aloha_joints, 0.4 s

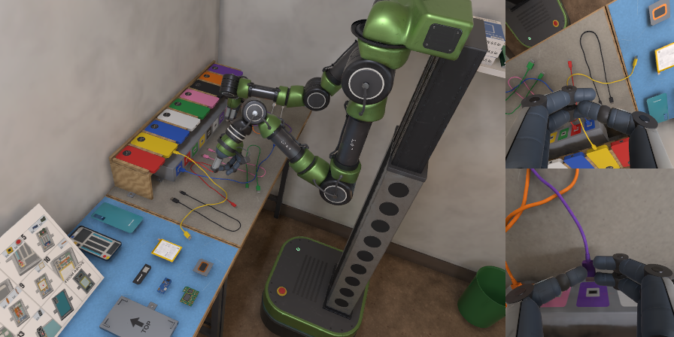R joints -12 22 70 -43 -97 -81, 598 -195 48, 4 -5 -100, -1 100 -6, 7, tips 0 -12 128, 12 12 130, -12 12 130. L joints 2 -8 135 -33 -97 -134, 414 293 211, 8 0 -100, 50 87 4, 0, tips 0 -4 121, 12 -2 131, -12 -2 131. Torso joints 749. Base. Camera 68 1113 1063, 22 -70 -68, -92 -38 9
[0.036, -0.143, 2.364, -0.581, -1.700, -2.337, 0.00, 0.000, -0.004, 0.121, 0.012, -0.002, 0.131, -0.012, -0.002, 0.131, -0.211, 0.379, 1.220, -0.750, -1.694, -1.417, 0.05, 0.000, -0.012, 0.128, 0.012, 0.012, 0.130, -0.012, 0.012, 0.130, 0.749, 0.000, 0.000, 0.000]

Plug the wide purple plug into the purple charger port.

[0.037, -0.144, 2.366, -0.580, -1.700, -2.337, 0.00, 0.000, 0.005, 0.130, 0.012, -0.004, 0.131, -0.012, -0.004, 0.131, -0.204, 0.449, 1.076, -0.745, -1.632, -1.369, 0.00, 0.000, 0.006, 0.115, 0.012, -0.003, 0.120, -0.012, -0.004, 0.121, 0.749, 0.000, 0.000, 0.000]
